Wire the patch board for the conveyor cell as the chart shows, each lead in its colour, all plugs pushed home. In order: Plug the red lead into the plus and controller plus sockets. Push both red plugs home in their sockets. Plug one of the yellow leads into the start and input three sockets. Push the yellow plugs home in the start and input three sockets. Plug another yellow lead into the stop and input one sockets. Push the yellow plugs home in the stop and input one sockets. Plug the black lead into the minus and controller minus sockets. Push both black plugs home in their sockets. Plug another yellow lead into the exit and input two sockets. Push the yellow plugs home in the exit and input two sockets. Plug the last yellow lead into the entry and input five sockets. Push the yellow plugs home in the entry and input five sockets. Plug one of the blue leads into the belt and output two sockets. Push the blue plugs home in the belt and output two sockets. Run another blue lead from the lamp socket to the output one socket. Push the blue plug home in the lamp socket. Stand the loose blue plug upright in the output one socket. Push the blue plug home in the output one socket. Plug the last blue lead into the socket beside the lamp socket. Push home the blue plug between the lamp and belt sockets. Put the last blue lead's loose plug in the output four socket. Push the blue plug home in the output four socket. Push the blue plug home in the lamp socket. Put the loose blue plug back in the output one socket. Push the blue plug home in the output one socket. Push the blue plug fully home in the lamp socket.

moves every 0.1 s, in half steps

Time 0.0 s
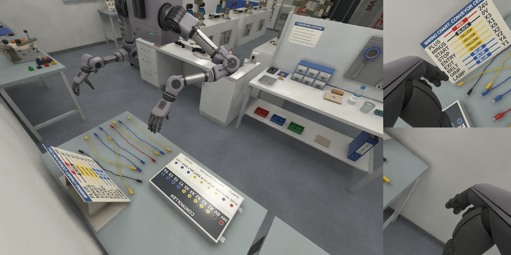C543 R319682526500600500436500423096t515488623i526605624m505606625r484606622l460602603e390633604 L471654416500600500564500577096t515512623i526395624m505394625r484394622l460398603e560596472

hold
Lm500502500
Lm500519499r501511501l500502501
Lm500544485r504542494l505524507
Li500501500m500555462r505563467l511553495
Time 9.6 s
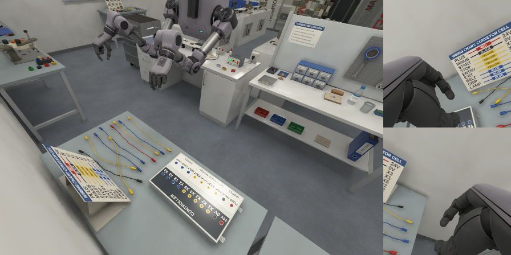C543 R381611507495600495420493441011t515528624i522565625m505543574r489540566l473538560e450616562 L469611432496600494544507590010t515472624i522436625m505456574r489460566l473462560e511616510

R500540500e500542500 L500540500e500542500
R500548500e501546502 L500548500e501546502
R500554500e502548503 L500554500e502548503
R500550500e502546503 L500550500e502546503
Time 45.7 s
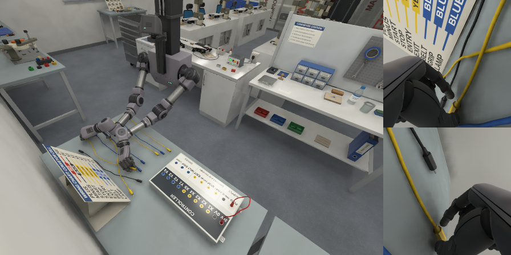C543 R333732456443573537429479433012t514528625i522565625m505544574r489540566l473538559e408700530 L427732397560573468525521594011t514472625i522435625m505457574r489460566l473462560e459699496

R501510502
R499508503t502500500
Lt503500500
Rt504500500 Lt504500500
Rt503503500 Lt503498500i500501500
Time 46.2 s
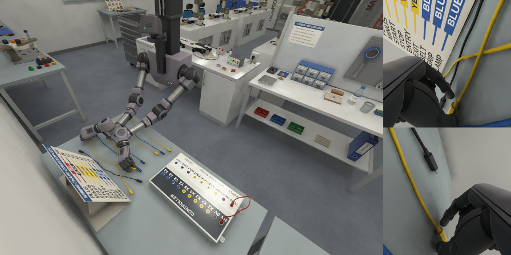C543 R333733456443573537429479433012t512528624i522565625m505544574r489540566l473538559e408700530 L427733397560573468525521594011t513472624i522435625m505457574r489460566l473462560e459698496

Rt503505500i500497500 Lt503495500i500504500
hold
Rt503505500i500497500 Lt503494500i500504500
Rt503505500i500497500 Lt503495500i500504500
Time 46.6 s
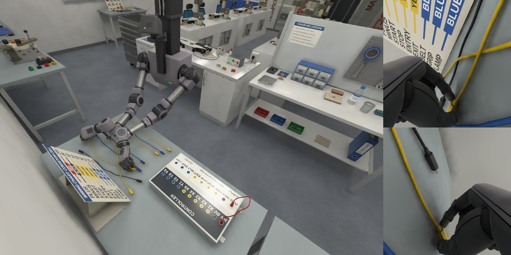C543 R333733456443573537429479433006t512532624i522562625m505544574r489540566l473538559e408700530 L427733397561573468525521595005t512468624i522439625m505457574r489460566l473462560e459698496

Rt503505500i500497500 Lt503495500i500504500
Rt503505500i500497500 Lt503494500i500504500
Rt503505500i500496500 L503504501t503498500i500502500
Rt503501500i500498500 Lt503497499i500502499m500500499r500500499l500500499
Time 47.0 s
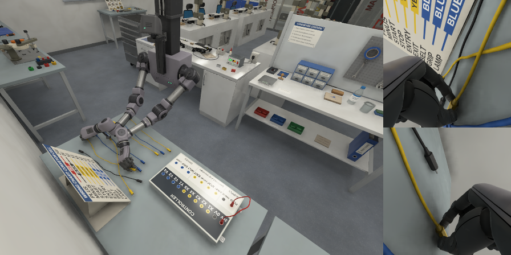C543 R333733456443573537429479433002t513535625i522560625m505544574r489540566l473538559e408700530 L427733397560573468525521594002t513466625i521441626m505457574r489460566l473462560e459699496

Rt503503499m500500499r500500499l500500499 Lt502498499m500500498r500500498l500500498
Rm500500498r500500498
Ri500500499l500500498 Lm500500498r500500498
Rt502502499m500500498
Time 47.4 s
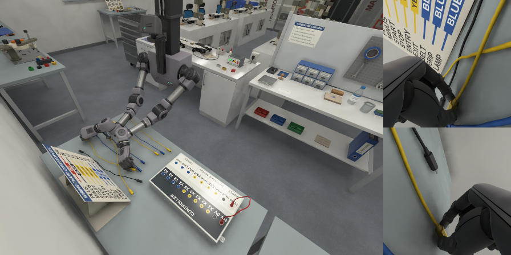C543 R333733456443573537429479433002t513535624i522560625m505544572r489540564l473538558e408700530 L427733397560573468525521594002t513466624i521441625m505457572r489460564l473462558e459699496

hold
Rr500501499
Rt502503500i500496500 Lt502496499i500504499l500500499
R501496502499500498500t502508498i499492498m500500498r500501498l500501499 L503496501501500502500t502492498i499508498m500500498r500499499l500500498
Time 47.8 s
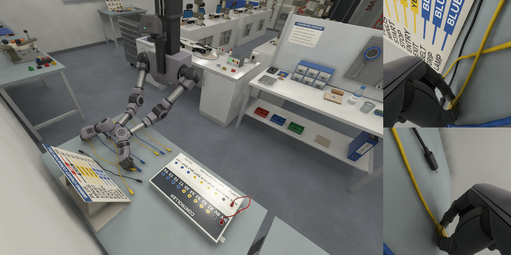C543 R333733456443573537429479433002t513535624i522560625m505544571r489541564l473538557e408700530 L427733397560573468525521594002t513466624i521441625m505457571r489460563l473462558e459699496

R499486503497500495500t503511497i499489497m500500497r500500497l500500498 L504486502502502506500t503488497i499511496m500500497r500500497l500500498
R499474503491500489500t502509498i499492497m500500497r500500497l500500498 L503474505504502514500t502490497i499509496m500500497r500500497l500500498
R500464500486500483500t502506498i500495498m500500497r500500497l500500498 L503466505509500521500t502494498i500506498m500500497r500500497l500500498
R499456498482502476500t502504499i500497499m500500497l500501498 L503454505512498525500t502493498i499507498m500500497r500499497l500500498
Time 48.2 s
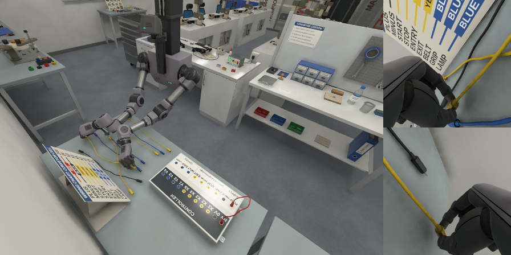C543 R333729457448579533428480434000t513536624i521559625m505544568r489541560l473538555e409701530 L428729398553579470524520595000t513465624i521442625m505457568r489460560l473462555e459701498

R499448498478502474500t502505499i500496499r500501498 L503448505514498532500t502491498i499508498m500500497l500499498
R501444497476502471500t501506498i499494498l500501499 L501444509516500535500i499509497m500500497r500499498l500499498
R503448498478500471500t501507498i499492497m500501499l500501498 L499448510515500533500t503489497i499510496m500499498r500499498l500499498
R507446496477500470500t501508498i499491497m500501498r500501498 L498446511515500533500i499511496m500499498
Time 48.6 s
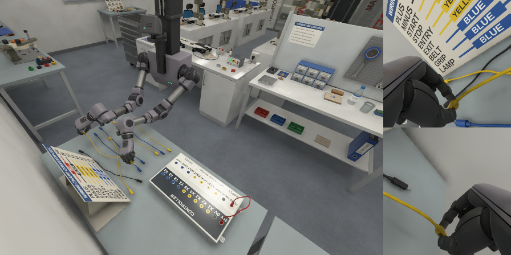C543 R335717456468593517423485438000t513536624i521559625m505544565r488542558l472539553e408700529 L427717400531593480519515597000t512465624i521443625m505456564r488458557l473461552e459701498

R508446494476500471500t502510497i499491497l500501498 L496446512516500535500r500499499l500499499
R510446493476502471500t502509498i499493498m500500498r500501498 L493446514516500535500t503489496m500499499r500499499l500499499
R512448492477502470500t503507498i500494498 L491448516515500533500
R513448491477502470500t502504499i500496499m500500501r500500501 L488448518515500533500t503491497i499509496l500499499
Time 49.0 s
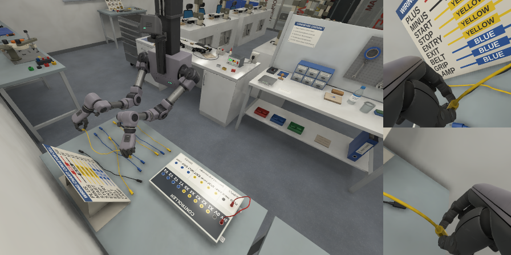C543 R338707454489599501420491440000t513536624i521559625m505545563r488543556l472540551e404697528 L425707404507599490517508598001t512464624i521443625m505455563r488457556l472460551e459699495

R517448489477500472500r500499502l500499501 L486448519516500535500t503492498i499508497
R518448488476500471500m500500502 L483448521516500535500t503493498i499507497
R523450487477500470500l500499502 L482450519516500535500t503492498
R522450486477500470500t502505499i500494498 L478452522516500535500t503493498
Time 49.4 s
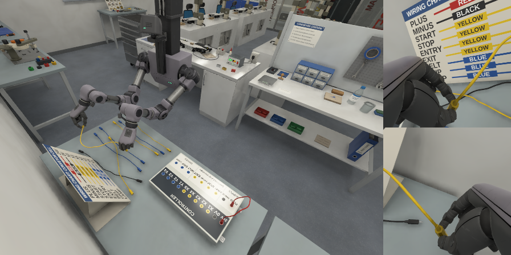C543 R343696450509598484419498441001t513536624i522559625m505545565r488542558l473539553e400693527 L420697409482598501515501599001t513465624i521443625m505455563r488457556l472459551e460697492

R525450483477502470500t502504499i500495498 L476450526516500535500t503494498i500505498m500500501r500501501l500501501
R528452481477502470500t502505499i500494498 L473452528515500533500t502495499m500501502r500501502l500501502
R533452481476500471500t501505499i500496499 L470452530516500535500i500504499
R534454479476500471500m500499501r500500501 L467452529516502535500i500505499m500501502r500501502
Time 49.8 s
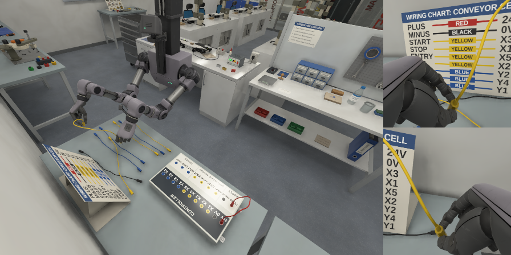C543 R349686446529590468419505442001t513536624i522559625m505545565r488542558l473539553e397691526 L413686415459590512516495599001t513465624i521442625m505456565r488458558l472460552e460695490

R538452477476500471500 L463452532516502535500t502493498i500506498
R540452473476500471500 L460452534516500535500t502495499i500505498
R541456475478500471500 L458454535515500533500t501495499l500500501
R536462478482502476500 L463462532513500527500
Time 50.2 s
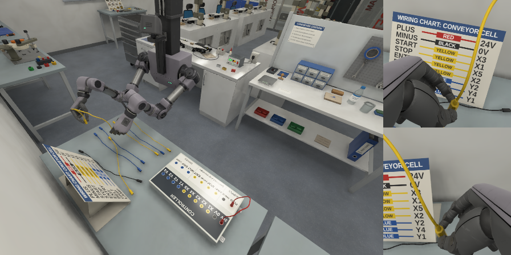C543 R358676440546576454420512441000t513536624i522559626m505544566r488542559l473539553e397689525 L404676422439577521519488598001t513465624i521442625m505456566r488459559l472460553e459694491

R529472483485502481500 L472472523510500522500m500500501
R517484489491500489500 L484484513506500513500r500500501
hold
hold
